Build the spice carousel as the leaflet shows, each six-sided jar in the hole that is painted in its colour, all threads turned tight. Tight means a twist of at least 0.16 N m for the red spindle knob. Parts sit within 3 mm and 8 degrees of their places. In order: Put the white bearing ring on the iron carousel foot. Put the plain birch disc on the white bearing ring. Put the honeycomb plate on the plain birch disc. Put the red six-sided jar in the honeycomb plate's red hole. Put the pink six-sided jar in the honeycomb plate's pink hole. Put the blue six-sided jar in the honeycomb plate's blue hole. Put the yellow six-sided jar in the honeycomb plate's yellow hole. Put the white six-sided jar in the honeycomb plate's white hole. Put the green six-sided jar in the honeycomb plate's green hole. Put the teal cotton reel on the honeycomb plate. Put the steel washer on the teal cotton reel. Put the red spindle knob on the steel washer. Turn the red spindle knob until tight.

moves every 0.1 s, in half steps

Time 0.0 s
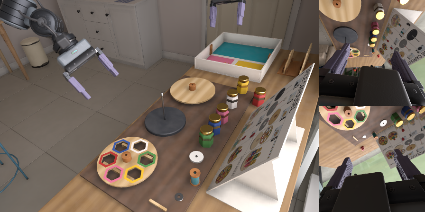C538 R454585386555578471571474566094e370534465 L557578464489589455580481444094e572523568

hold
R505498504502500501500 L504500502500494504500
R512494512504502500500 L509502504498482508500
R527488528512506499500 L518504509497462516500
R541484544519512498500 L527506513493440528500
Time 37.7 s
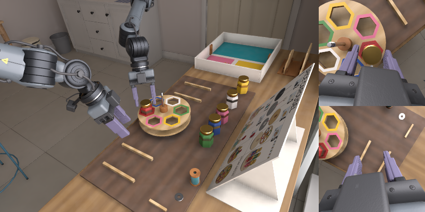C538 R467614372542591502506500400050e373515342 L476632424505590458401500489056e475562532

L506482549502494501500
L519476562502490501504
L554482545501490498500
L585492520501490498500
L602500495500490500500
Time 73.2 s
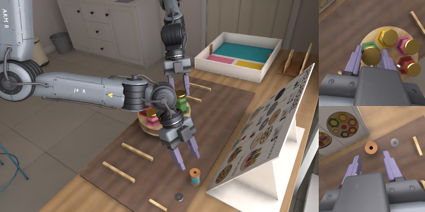C538 R511638356527591468423500436050e410563369 L510623420505590458401500488042e508564533

R500502500500500500496 L500500500
R509504491 L502506501498500499500
R516510481 L502514501497498501500
R520522476 L502522501
R520534476 L500528500
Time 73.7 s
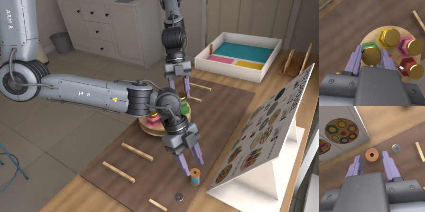C538 R514642352526591468423500436046e413564370 L510627420505590457401500487042e508564533

R514534484 L501530498
R506528492 L500524500
R501520498 L498516499
R500512500500500500470 L500512500500500500514
L500506500
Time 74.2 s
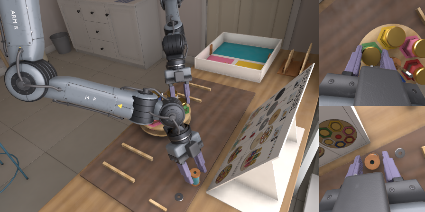C538 R516648350526591468423500436046e417565371 L510632419505590457401500487042e508564532

R500502500 L500502500
hold
hold
hold
hold
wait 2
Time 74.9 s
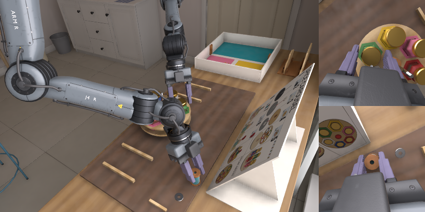C538 R516648350527591468423500436031e417565371 L510632419505590457401500488056e509564532

R500490500502496501500 L498494508
R498476504502490501500 L499486522500498500500
R496460518500484500500 L500478542500494500500
R492448536500476500500 L505470560500492500500
R484448561501470503500 L518466575501492498500
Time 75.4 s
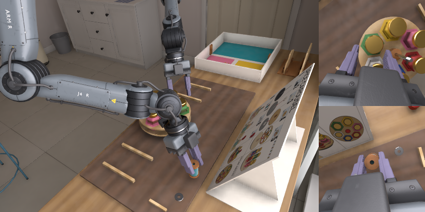C538 R515640354530591472432500427031e412564370 L510628428507590457401500484056e509560541

R477454582501468503500 L533466580503492499500
R474458592501468503500e464486487 L543468582502492501500
R475458590501468503500e471484486 L548472582500490500500
R476458588501466503500e476486489 L548474580500490500500
R475458590501466503500 L549474578502492501500
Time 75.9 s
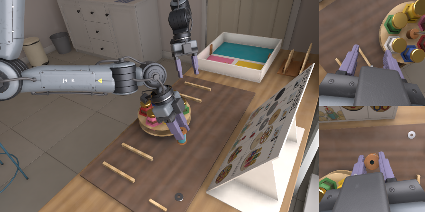C538 R508627378535592483457499409031e402560367 L522619451511590458403500475056e515544560

R475458590502468501500 L546474572502492501500
R475458590502468501500 L539478563500492500500
R473458591501468503500 L526486543
R473458591499468502500 L515492525500498500500
R473458589499466502500 L508496511
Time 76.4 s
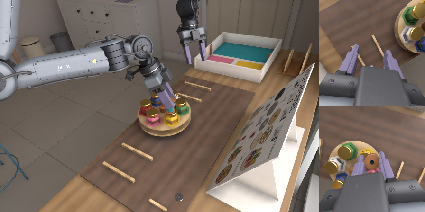C538 R501615404537593494487499401031e402557361 L530614465512591459404500470056e524528570

R472458587501466503500
R474464583501470503500
R481474568499474502500
R490492540499482502500
R493512519501490503500
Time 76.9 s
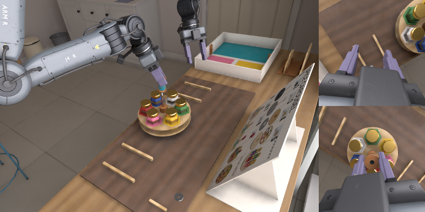C538 R495607422536593503513498401031e410558358 L531614465513591459405500470056e525527570

R497516507502494501500
R500508500
L500500500
R500502500
hold
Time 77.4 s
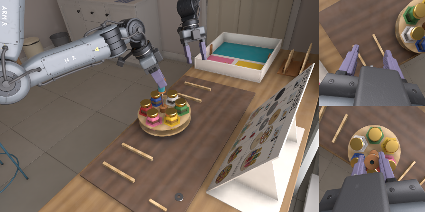C538 R494610423535593505516499401031e408558359 L531614466513591459405500470056e524527570

hold
hold
R500502500
R500504500
R501506498
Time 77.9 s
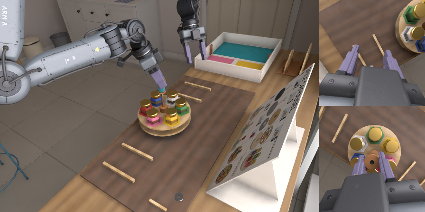C538 R495610423535593505516499401031e409558359 L531614466513591459405500470056e524527570

R500508500
R500510500
R502510501
R502510501
R502510501
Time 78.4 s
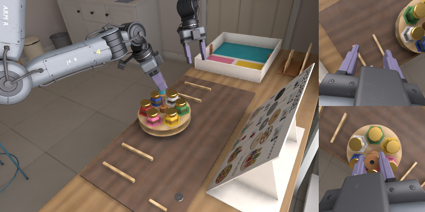C538 R495613423535593505516499401031e410558358 L531614466513591460405500470056e524527570

R503510499
R502510501
R499508502500500496500
R497508501501500494500e542478449
R496508498e523486469
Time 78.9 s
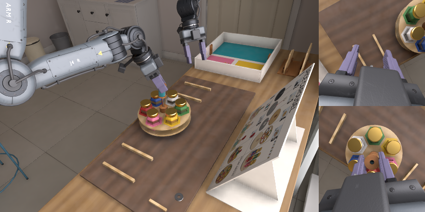C538 R495615423538592505516498401031e415555352 L531614466513591459405500470056e524527570

R496506500500500500500e506496492
Re501500498
hold
hold
R499506502501500498500
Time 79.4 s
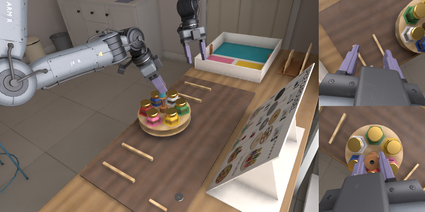C538 R495616423538592505516499401031e416555351 L531614466513591459405500470056e525527570

R497516501500500496500
R498532499500500496500
R499542497502500496500
R498538499
R500528500
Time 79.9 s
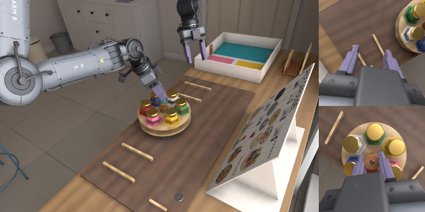C538 R494624423541591505516499401031e421553348 L531614466513591460405500470056e525527570

R500518500
R500512500500500500515
R500506500
R500502500
R500502500
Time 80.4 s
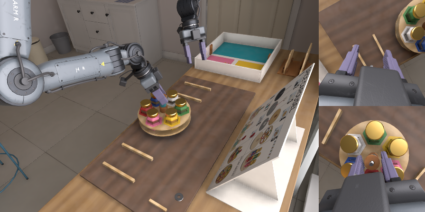C538 R494627423541591505516499401046e421554349 L531614466513591459405500470056e525527570

hold
hold
hold
hold
R492494498
R479484497
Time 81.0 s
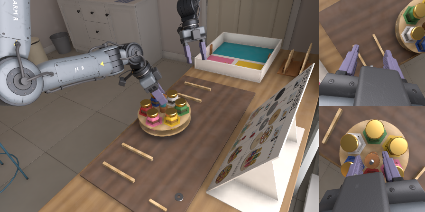C538 R493626423541591505516499401046e421553348 L531614466513591459405500470056e525527570

R459472494
R445466485500502500500
R452472462501514498500
R469484439499528497500e484472473
R495504420498540499500e479476479
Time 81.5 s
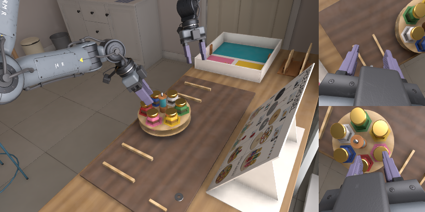C538 R482620413542591500501499400046e417546341 L531614466512591459405500470056e524527570

R518524409500546500500e473482487
R526532402501550498500e470486493
R526530402499550497500
R526530404499550497500
R527530405501550498500
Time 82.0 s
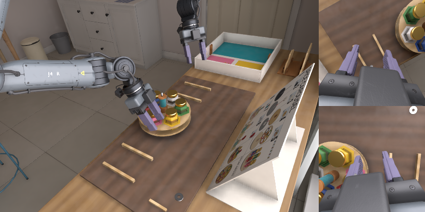C538 R489628386539590480455499411046e410543339 L531614466513591459405500470056e524527570

R526528404500550500500
R524528403498550499500
R525528405499550497500
R525530405499550497500
R525530405498550499500e507530532
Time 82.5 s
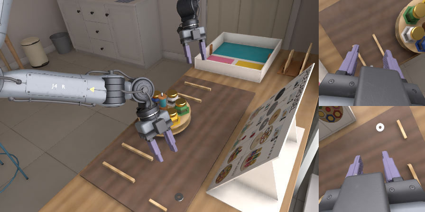C538 R496637359526589463419500442046e406548346 L531614466513591460405500470056e524527570

R523530409498546499500e515532534
R521534422500536500500e519528529
R516540439500522500500e525522523
R512534459498510499500e521514512
R508522479e514506504
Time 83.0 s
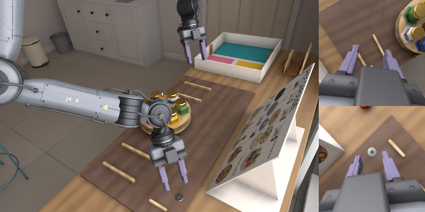C538 R500646342517589457407500463046e412555353 L531614466513591460405500470056e524527570

R504510491e506502501
Re503500499
hold
hold
R502506496500500500496
R505514489
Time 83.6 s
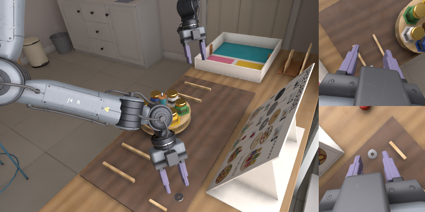C538 R501647341517589457407500463046e413555353 L531614466513591459405500470056e524527570

R508524484
R511530481
R508528484
R504520491
R502514496
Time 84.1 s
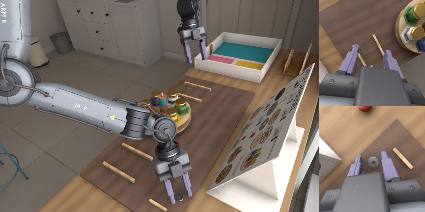C538 R503654337517589457407500463042e417557355 L531614466513591460405500470056e524527570

R500508500
R500504500
R498504499
R498504499500500500478
hold
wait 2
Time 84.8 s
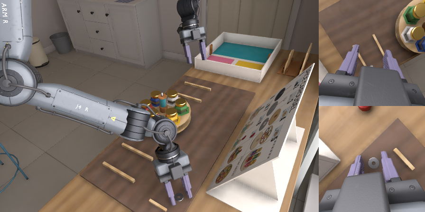C538 R503655337517589457407500463035e418557355 L531614466513591459405500470056e524527570

hold
hold
hold
hold
R499492502500496500490
R499478506500488500500
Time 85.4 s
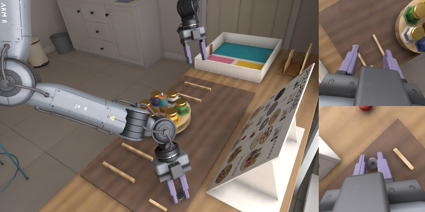C538 R503654337518589458408500461025e417557355 L531614466513591460405500470056e524527570

R500458520500476500500
R500444542500466500500e467470467
R497446567500460500500e471468467
R495454586500458500500e477474474
R494458597502458501500e483478479
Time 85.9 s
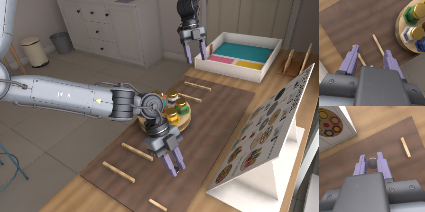C538 R502640354531589466427500432025e409550347 L531614466512591459405500470056e525527570

R494458597500458500500
R495458595500458500500
R492458596500458500500
R492458598500458500500
R492458596500458500500
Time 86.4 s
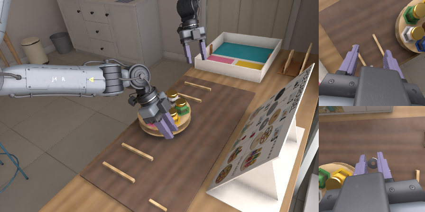C538 R500628381542589481460500408025e408546343 L531614466512591459405500470056e524527570

R494458597500458500500
R492458598500456500500e519500493
R492458598500458500500e522502495
R490458597502458501500
R490458597502458501500
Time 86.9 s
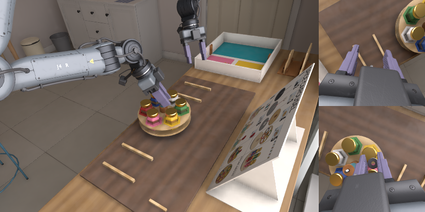C538 R497616408546589500500500400025e413547342 L531614466513591460405500470056e524527570

R491462593501458498500
R491480580501460498500
R491498562500464500500
R495514535500474500500
R499522513502484501500
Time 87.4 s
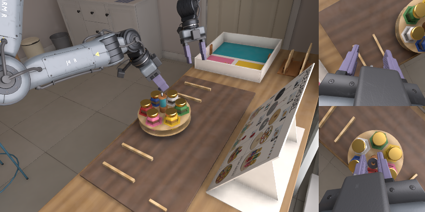C538 R496615424544589514531500405025e417550345 L531614466513591460405500470056e524527570

R499518502
R498510499
R500504500
hold
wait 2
R500502500498500499500
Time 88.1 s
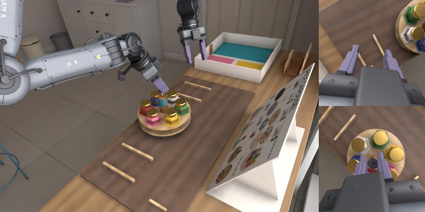C538 R496617424544589515533500405025e417551346 L531614466513591459405500470056e524527570

R498504499499500497500
R499506497
R499508497
R500510500
R499510502
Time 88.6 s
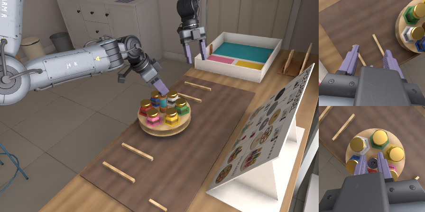C538 R495619424545588515533499405025e417550345 L531614466513591459405500470056e524527570

R500508500
R500508500
hold
hold
hold
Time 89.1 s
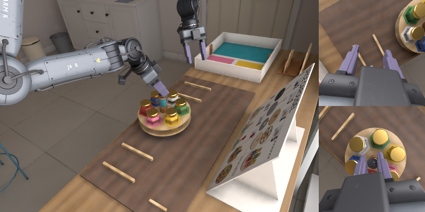C538 R495620424545588515532500405025e417551346 L531614466513591459405500470056e524527570

R500504500
R500506500500500500517
R500506500
hold
hold
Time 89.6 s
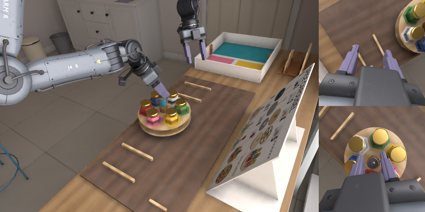C538 R495621424545588515533500405042e417551346 L531614466513591459405500470056e524527570

hold
hold
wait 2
R491494496500506500500
R481486489499514497512
R471480468501528494500
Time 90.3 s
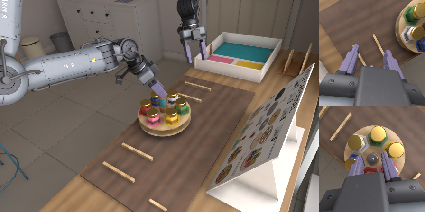C538 R493619422547588511525499403042e416550345 L531614466513591459405500470056e524527570

R467480447502542492500e458492500
R484494422501550494500e457494506
R508514402499552493500e473494501
R529524392497552492500
R532528394497550492500
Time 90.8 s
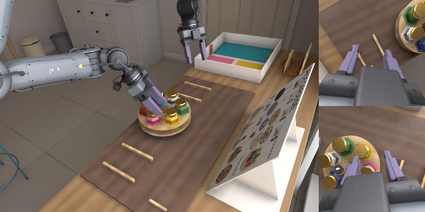C538 R493621398553584488478499402054e408548345 L531614466513591459405500470056e525527570

R529528396497548492500
R527528396497548492500
R528528394496550494500e512506503
R529526396496550494500e520510505
R529526396496548494500
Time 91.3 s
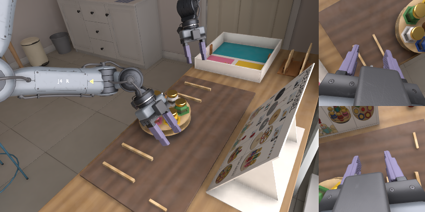C538 R501629369546580462436500423054e410549346 L531614466513591459405500470056e524527570

R524528397495548496500
R524526397494550495500
R524526397494548495500
R524526398493548497500
R521526399493548497500
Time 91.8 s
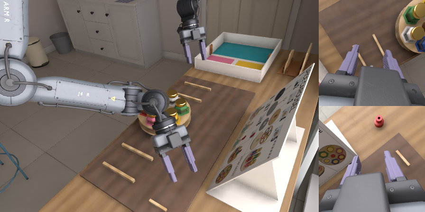C538 R507636340526575440408500460054e417556352 L531614466513591460405500470056e524527570

R525526401493548497500e559524525
R523526400494548499500e571520527
R522522406494546499500
R519522418494542499500
R512518442496530500500
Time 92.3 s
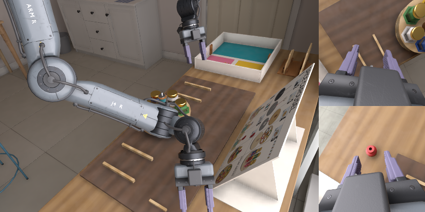C538 R513643315499571430400500502054e436561361 L531614466513591460405500470056e524527570

R509510462498518499500
R502504481498508499500
hold
R502500501500500500500
hold
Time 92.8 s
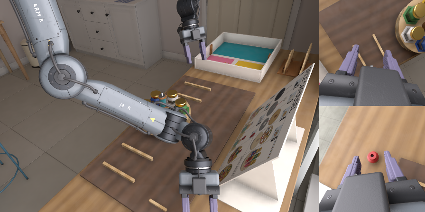C538 R514644311495571430400500508054e442561363 L531614466513591459405500470056e524527570

R502500501500500500496
R500508496
R500518487
R499530478
R499542478
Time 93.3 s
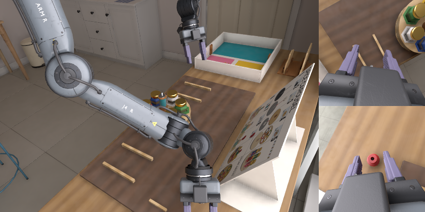C538 R514649308494571429400500508050e445561364 L531614466513591460405500470056e524527570

R501542485
R499534493
R499522497
R500512500500500500469
R500506500
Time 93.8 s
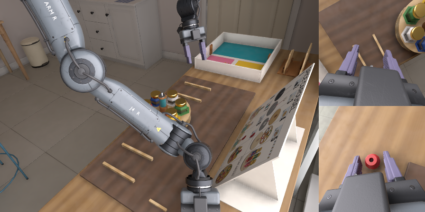C538 R514656306494571429400500508050e452561368 L531614466513591459405500470056e524527570

hold
hold
hold
hold
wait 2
R501492503509494500500
